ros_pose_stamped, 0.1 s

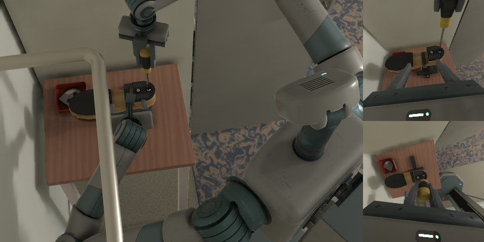R 595 12 343, 0 1 -100, -83 -56 -1, 31. L 576 111 218, 61 -41 -68, -56 -83 0, 84. Base. Camera -95 530 1586, 34 -33 -88, -68 -73 1
right_pose: {position: {x: 0.5946, y: 0.0121, z: 0.3433}, orientation: {x: -0.882, y: 0.470, z: 0.000, w: 0.004}}
right_gripper: {position: 0.0311}
left_pose: {position: {x: 0.5758, y: 0.1112, z: 0.2181}, orientation: {x: 0.875, y: -0.270, z: 0.385, w: 0.117}}
left_gripper: {position: 0.0841}
base: {forward: 0.0000, left: 0.0000, turn_left: 0.000}

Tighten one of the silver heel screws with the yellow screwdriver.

right_pose: {position: {x: 0.5954, y: 0.0122, z: 0.3383}, orientation: {x: -0.828, y: 0.560, z: -0.001, w: 0.003}}
right_gripper: {position: 0.0000}
left_pose: {position: {x: 0.5761, y: 0.1113, z: 0.2178}, orientation: {x: 0.875, y: -0.270, z: 0.385, w: 0.117}}
base: {forward: 0.0000, left: -0.0001, turn_left: 0.000}
